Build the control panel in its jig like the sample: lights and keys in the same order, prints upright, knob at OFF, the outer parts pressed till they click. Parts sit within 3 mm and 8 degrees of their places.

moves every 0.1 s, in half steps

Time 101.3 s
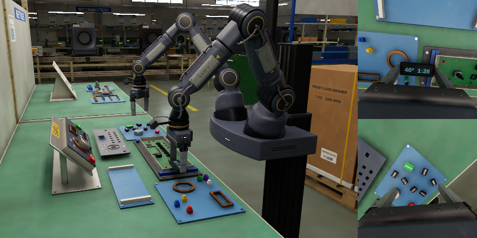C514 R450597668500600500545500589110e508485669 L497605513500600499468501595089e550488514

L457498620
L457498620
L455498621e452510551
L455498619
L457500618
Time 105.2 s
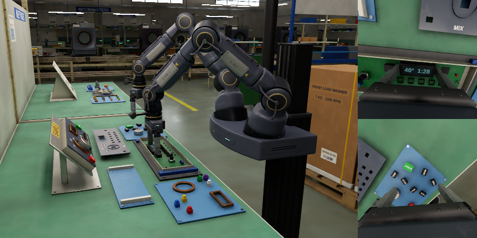C514 R450597669500600500545501589110e508485669 L473613575500600500467500594095e523499549

L509460490500500500460
L522450474500498500460
L541458447500496500460
L560476418500494500460
L570490401500494500468
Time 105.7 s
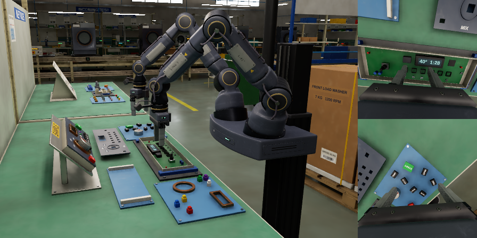C514 R450597669500600499545501589110e508485669 L481603565499600500465500594055e532489541

L577498396500494500500e556472435
L579500395499494498500
L579498395499494498500
L578498394500494500500
L575500397500492500500
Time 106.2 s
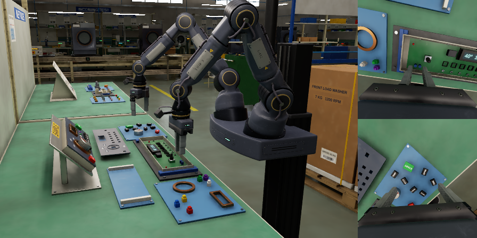C514 R450597668500600500545501589110e508485669 L502603536499600500459499591023e549482525

L574502400499492498500
L575508401499494498500
L566518416499496498500
L550528435498496501500
L531528458498496501500
